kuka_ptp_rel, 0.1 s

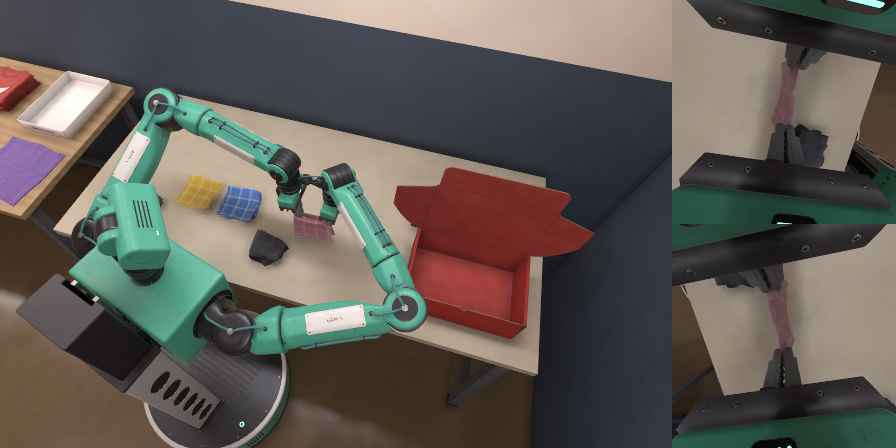R joints 109 55 -89 114 112 -96 -44, 494 -237 969, -3 11 -99, 96 26 0, 3. L joints 120 3 -99 94 118 -74 12, 469 -142 970, 3 -13 -99, -97 -26 1, 3. Torso joints 462. Base. Camera -82 -613 2019, 46 28 -84, 53 -85 1

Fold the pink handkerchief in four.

R: GRIP(5.0)
L: GRIP(4.0)
